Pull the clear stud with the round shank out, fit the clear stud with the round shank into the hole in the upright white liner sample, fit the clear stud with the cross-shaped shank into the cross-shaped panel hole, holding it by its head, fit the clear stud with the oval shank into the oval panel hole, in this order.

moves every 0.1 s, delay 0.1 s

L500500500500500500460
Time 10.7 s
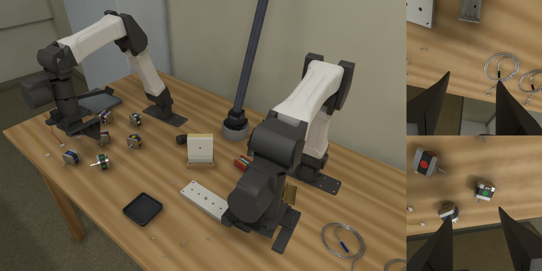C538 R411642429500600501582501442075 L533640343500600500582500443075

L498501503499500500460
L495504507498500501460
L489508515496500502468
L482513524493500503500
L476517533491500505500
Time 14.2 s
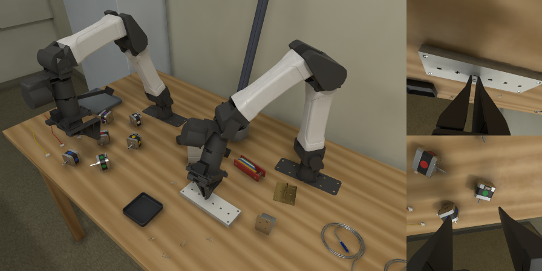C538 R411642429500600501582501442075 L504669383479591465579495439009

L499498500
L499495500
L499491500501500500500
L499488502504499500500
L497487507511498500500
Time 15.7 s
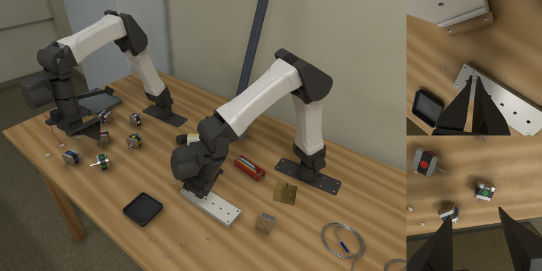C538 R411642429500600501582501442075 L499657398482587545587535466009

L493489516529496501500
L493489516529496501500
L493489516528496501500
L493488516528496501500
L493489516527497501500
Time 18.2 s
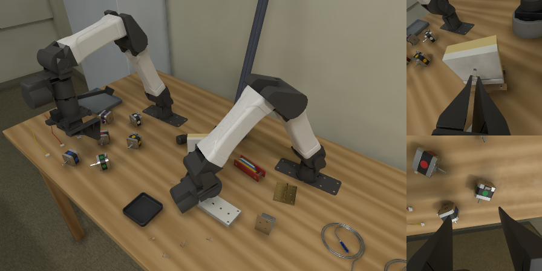C538 R411642429500600501582501442075 L495647415478539589589545502009

L500501502
L499501502501500500500
L500499502
L500498502
L500497501
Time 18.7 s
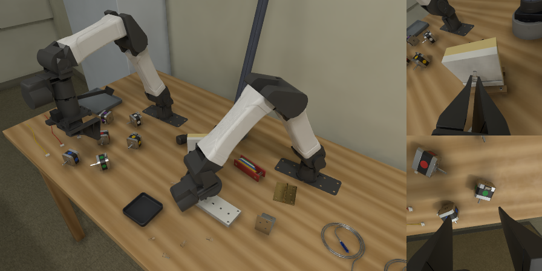C538 R411642429500600501582501442075 L495647416478539589589545502009

L500497501501500499500
hold
hold
L499498504501500499508
L499498507
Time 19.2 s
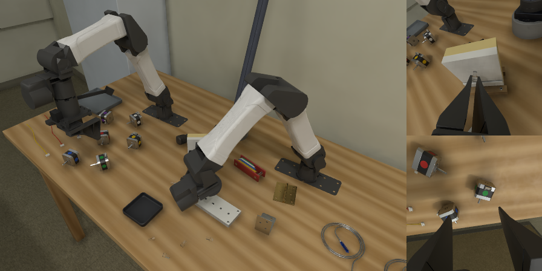C538 R411642429500600501582501442075 L495647416479539589589545501009

L500499509
L500499510501500499500
hold
hold
L500498507502501498509
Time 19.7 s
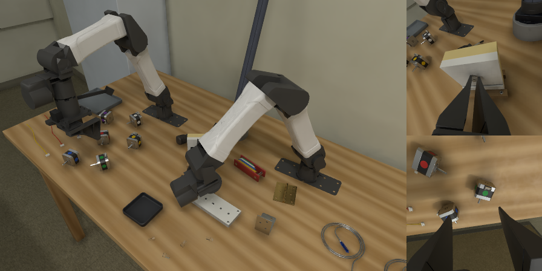C538 R411642429500600501582501442075 L496647418479540589589545501009

L500497508
L500497509503501498500
L500497509503501497500
L500498505502500498500
L499499502501500498500
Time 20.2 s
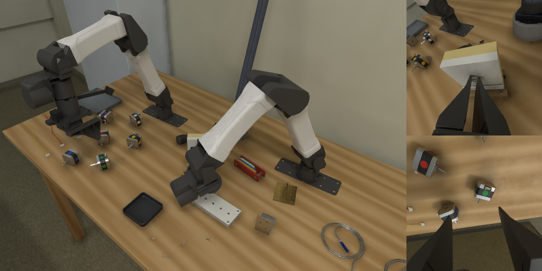C538 R411642429500600501582501442075 L496647418479540589589545501010

hold
hold
L500499503501500499510
L500499503501500499509
hold
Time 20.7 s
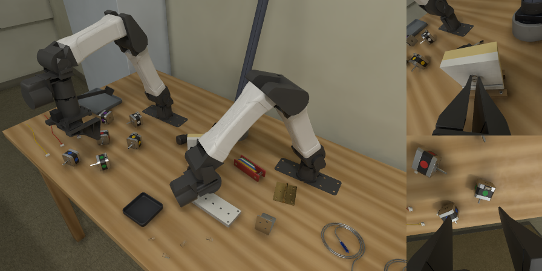C538 R411642429500600501582501442075 L496647418480541589590543501018

hold
L498498502
L498498496501500501500
L497499488499500502500
L497502476494500502500
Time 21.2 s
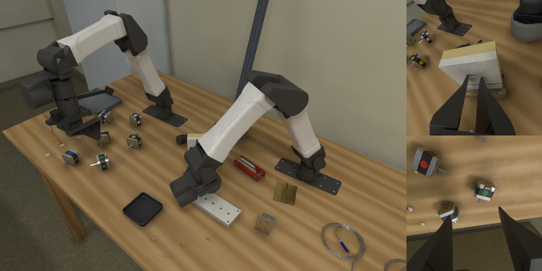C538 R411642429500600501582501442075 L495647416479541589590544500019

L497506467488502501500
L497511459482504500500
L497515454477505500500
L497517452474506500500
L497517450473506500500
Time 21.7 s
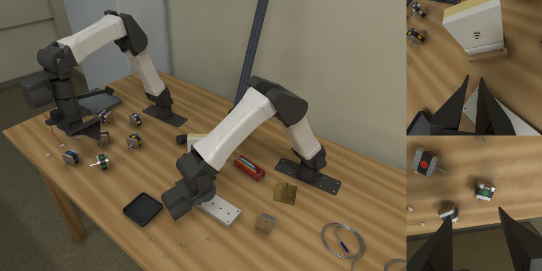C538 R411642429500600501582501442075 L493653397483565574588543483019

L496517449473506500500
L496516449473507500500
L496516449473507500500
L496516449473507501500
L495516449473506501500
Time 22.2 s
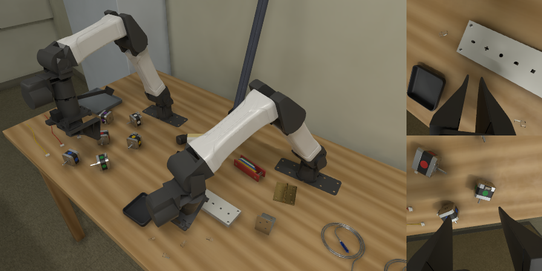C538 R411642429500600501582501442075 L490660373487591540585531457019

L495515448473506501500
L495514450474506500500
L495512454476506500500
L496510463481504501500
L497507475487503501500
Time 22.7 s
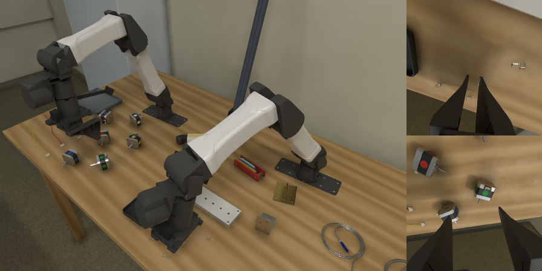C538 R411642429500600501582501442075 L487666351487599503580512441019

L498504487
hold
L500500498499500500500
hold
L500501499
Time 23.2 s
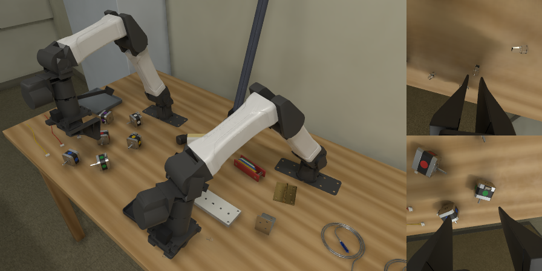C538 R411642429500600501582501442075 L487667348487599497579509440019

L500503499
L500506499
L500508499
L500508498
hold
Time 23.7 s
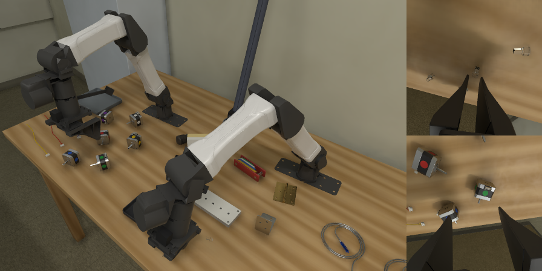C538 R411642429500600501582501442075 L486669348487599497579509440019

L500503499
hold
hold
L501501499499500499482
hold
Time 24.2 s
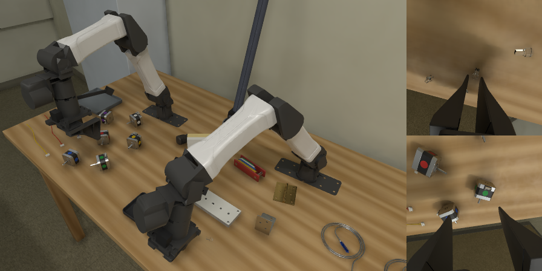C538 R411642429500600501582501442075 L486670348487599497579509439009

L501501499500500500500
hold
hold
L502498501499501500500
L504495503496501501500
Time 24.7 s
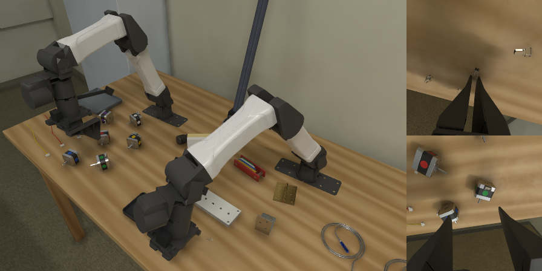C538 R411642429500600501582501442075 L486670348487599497579509439009

L513492506490501505500
L522492511484502508500
L533496517480503511500
L539501521477503512500
L542505521476503512500
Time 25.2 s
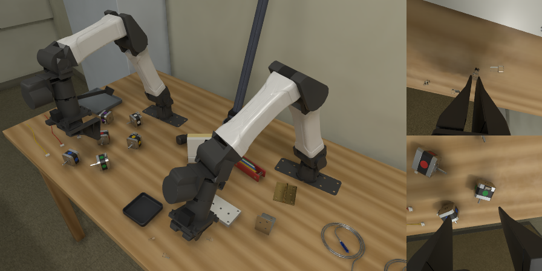C538 R411642429500600501582501442075 L497667353471592472576504435009

L540508519477503511500
L532508515482502509500
L524508512488501505500
L516506508
hold
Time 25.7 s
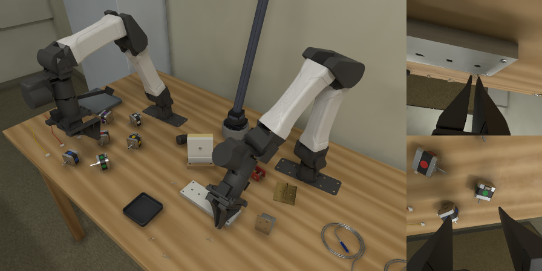C538 R411642429500600501582501442075 L509670359457576451574498433009

L506503502
L504501501
hold
L500499499
L497496497502500499500
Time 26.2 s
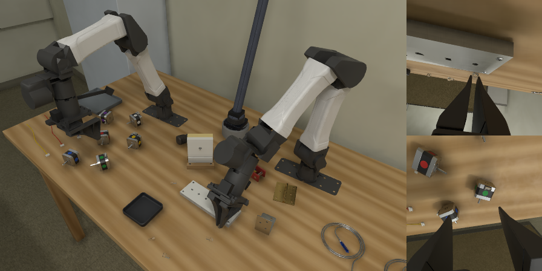C538 R411642429500600501582501442075 L510670360458577451574497433009

L496493498508500494500
L495490501514499489500
L496489505519499485500
L497490508521499484500
L498491509522499483500
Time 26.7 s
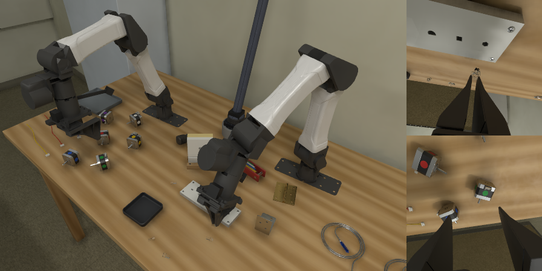C538 R411642429500600501582501442075 L508666360471590466574498433009

L497492509523499482500
L496494508523499482500
L496497508523499483500
L498502508519499486500
L499507507515500489500
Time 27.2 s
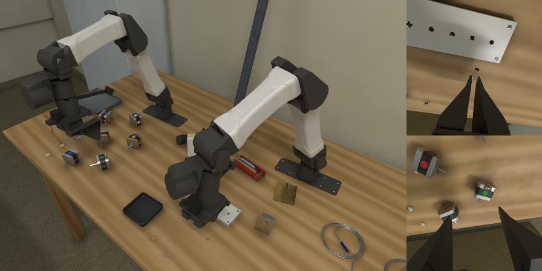C538 R411642429500600501582501442075 L507663364502600504575501434009

L500510506509501494500
L500510504
L499507502
L499504501500500500500
hold
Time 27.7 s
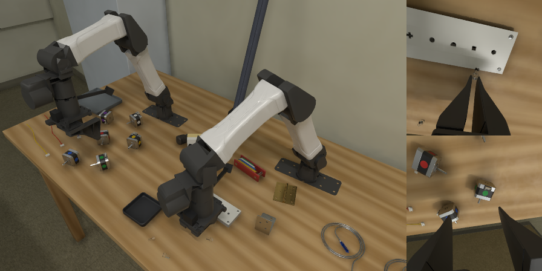C538 R411642429500600501582501442075 L507666366508599511574501433009

L500501500
L500501500500500500509
L499503500
L500503501
L501502502
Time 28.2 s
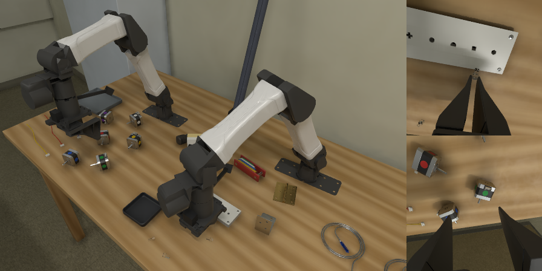C538 R411642429500600501582501442075 L507667366508599511574501433010

L503501504501500499500
L505500505502500498500
L506499506503500497500
L507498508
L508497509504500497500
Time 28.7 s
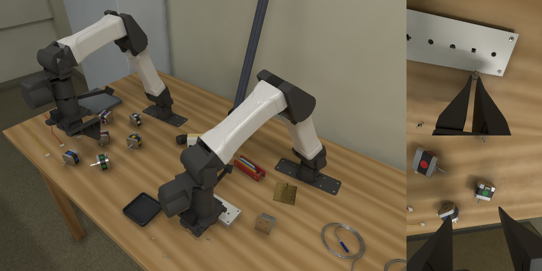C538 R411642429500600501582501442075 L508667367509599512574501433010

L509497510504500496500
L510495511
L511494512
L511493512
L512492513
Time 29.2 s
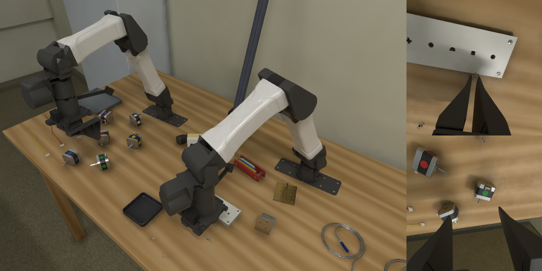C538 R411642429500600501582501442075 L508667368508599511574501433010

hold
L512493513505499495500
hold
hold
hold
